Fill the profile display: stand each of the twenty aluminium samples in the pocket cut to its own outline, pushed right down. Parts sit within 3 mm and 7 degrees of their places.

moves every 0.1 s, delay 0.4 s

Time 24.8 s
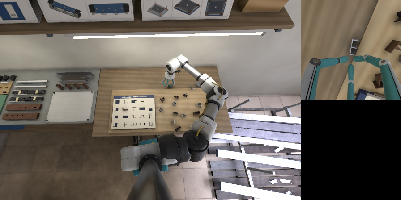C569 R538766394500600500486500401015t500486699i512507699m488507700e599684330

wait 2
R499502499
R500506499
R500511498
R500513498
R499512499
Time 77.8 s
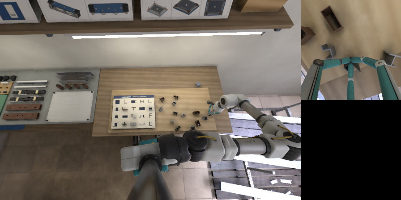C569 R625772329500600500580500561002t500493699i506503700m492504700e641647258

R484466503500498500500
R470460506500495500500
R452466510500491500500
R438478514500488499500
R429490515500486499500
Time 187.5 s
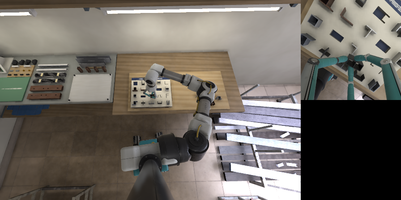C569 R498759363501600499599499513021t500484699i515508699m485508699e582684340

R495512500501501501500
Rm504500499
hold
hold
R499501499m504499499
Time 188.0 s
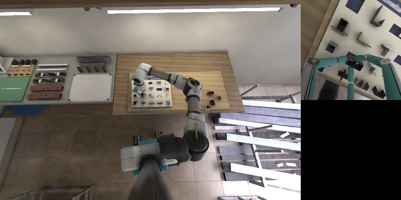C569 R480765367501600498600499502021t500484699i515508699m485508699e565688344

R499502499500501500500
R499504499
R499504499
R499503499
hold
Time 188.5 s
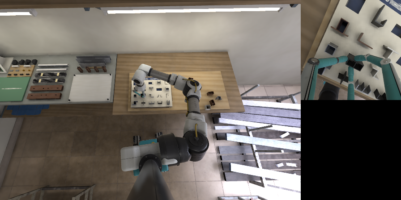C569 R480767367500600499600500502021t500484699i515508699m485509699e565689343

hold
hold
R500503498
R500507498
R500507498
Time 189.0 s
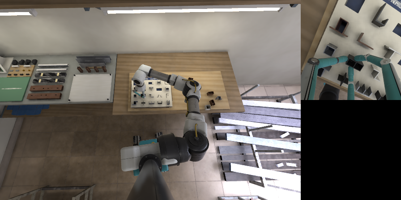C569 R479768367500600499600500501021t500484699i515508699m485509699e564690343

R499505498i496499499m503499500
Rt500501500i499500500m501500500
Rt500499500i501500500m499500500
Rt500498500i501501500m499501500
Rt500497500i502501500m498501500
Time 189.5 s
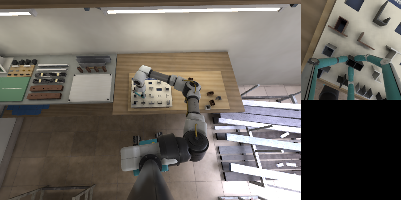C569 R480771367500600499600500501021t500484699i515508699m485509699e564691343

Rt500497500i502502500m498502500
Rt500496500i503502500m497502500
Rt500496500i503502500
Rm498501500
Rt500498501
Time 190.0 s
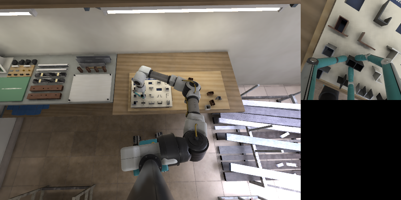C569 R479771367500600499600500501026t500482699i517509699m483510699e564691343

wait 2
R499490499
R500482499
R503477500500502499500
R509479499500505499500t500503500i498499500m502499500
R523485500500512500500t500506500i496498500m504497500
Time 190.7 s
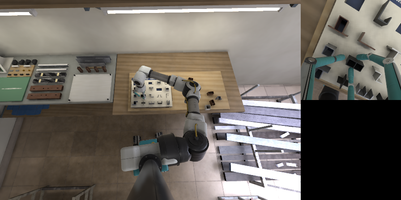C569 R480771367500600499600500501034t500476700i520511699m480512699e564691343

R539491501500520500500t500506500
R558496501500528500500t500505500i496498500m504498500
R570498501500534500500t500503500i496498500m504498500
R576499501500538500500t500505499i495497499m505497499
R577499501500539500500t500501500i499499500m501499500
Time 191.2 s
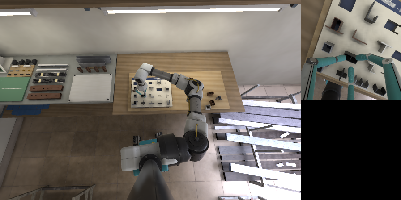C569 R485763367501600499600499493027t500481700i517510699m483510699e568688343

R577499502500539499500
R577499502500539499500
R577499502500539499500
R577499501500539500500
R578499501500539499500
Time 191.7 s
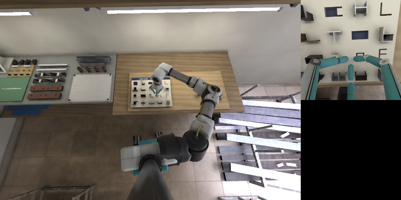C569 R515763369499600499583500444016t500486699i513507699m488507699e593687333

R578498502500539499500
R578498502500539499500
R577498502500539500500
R577498501500539500500
R577498501500539499500
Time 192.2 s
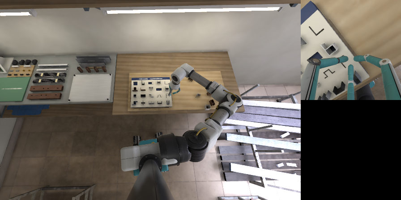C569 R548763370499600499537500407017t500485700i513507699m487507699e615681317

R577498502501538499500
R574499502500537499500
R563502501500532499500
R549506501500525499500
R530508500501516499500
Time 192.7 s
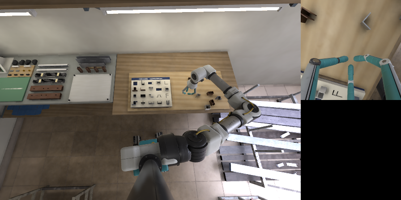C569 R582763372499600499479499402017t500485700i513507699m487507699e629673300

R515509499
hold
R501502499500501500500
hold
R499499499
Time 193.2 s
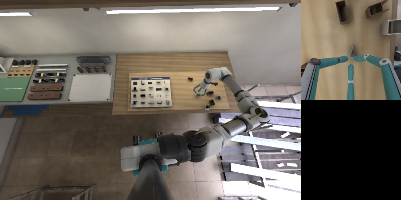C569 R604766373500600500443500418017t500485700i513507699m487507699e633668292

hold
hold
hold
R499502499
R499506499
R499511499
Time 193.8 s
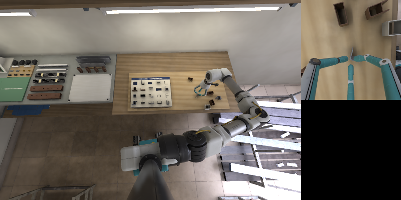C569 R605767373500600500442500419017t500485700i513507699m487507699e633668292

R499514499
R499512499
R499509499
R499504499
hold
hold
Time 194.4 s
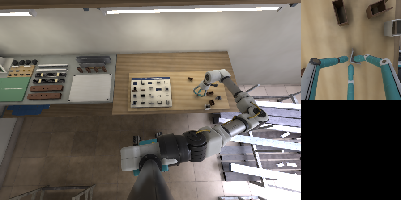C569 R605771373500600500442500419017t500485700i513507699m487507699e633670292

Rt500503500i498499500m502499500
Rt500506500i496498500m504498500
Rm504498500
Rt500506500i496498500m504498500
Rt500506500i496498500m504498500
Rt500506499m504498500
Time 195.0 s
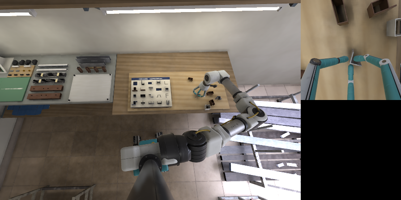C569 R605773373500600500442500419015t500487700i512507699m488507699e632671293

Rt500502499i499499499m502499499
Rt500505497i494495497m506496497
Rt500505498
hold
Ri494496498
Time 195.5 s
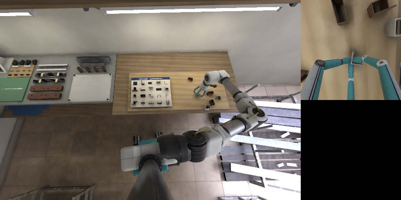C569 R605773373500600500442500419004t500495700i508505700m492505700e632671293

hold
hold
R498490499500499500500
R495480500500497500500
R487466504500491499500
R476460508500484499500
